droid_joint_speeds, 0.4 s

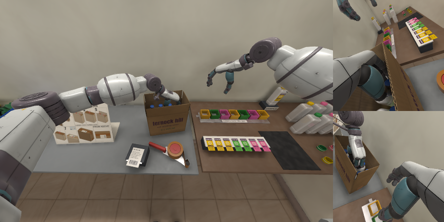R joints 80 64 -60 105 84 -66 -2, 692 -301 1162, 1 -1 -100, 77 63 0, 85, tips 21 5 153, 34 110 155, 9 111 155. L joints 84 34 -85 95 85 -51 -17, 679 -37 986, 0 0 -100, -28 96 0, 18, tips 22 -38 153, 33 -75 154, 9 -79 155. Torso joints 550. Base. Head 0 46. Camera 134 0 1531, 70 0 -72, 0 -100 0

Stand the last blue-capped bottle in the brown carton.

[0.00, 0.00, 0.00, -0.01, 0.00, 0.00, 0.00, 0.28, 0.000, 0.000, 0.000, 0.000, 0.000, 0.000, 0.000, 0.000, 0.000, -0.03, -0.01, -0.03, -0.03, -0.01, 0.04, -0.02, 0.84, 0.000, 0.068, 0.023, 0.005, -0.031, 0.010, 0.003, -0.045, 0.020, 0.000, 0.000, 0.000, 0.000, 0.00, 0.00]
